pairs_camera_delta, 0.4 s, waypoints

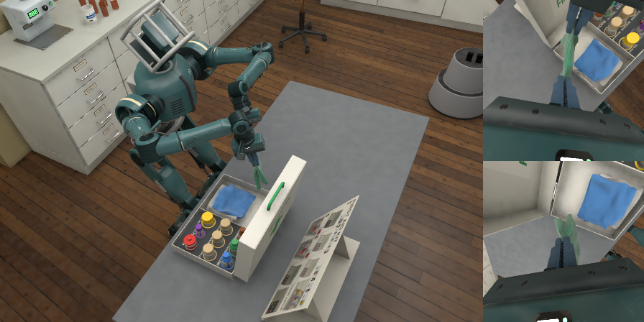R 51 5 1500, 29 63 72, -96 23 19, 3. L 43 -75 1573, 28 93 25, -96 24 17, 3. Base. Camera 1343, -8 -67 -74

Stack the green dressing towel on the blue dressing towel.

R: position x=-37 y=+82 z=-49 rotation rx=+1.2 ry=+21.0 rz=+17.4 grip=-3 | L: position x=+12 y=+84 z=-56 rotation rx=+1.2 ry=+21.5 rz=+17.1 grip=+1 | base forward=+0 left=+0 turn_left=+0.0
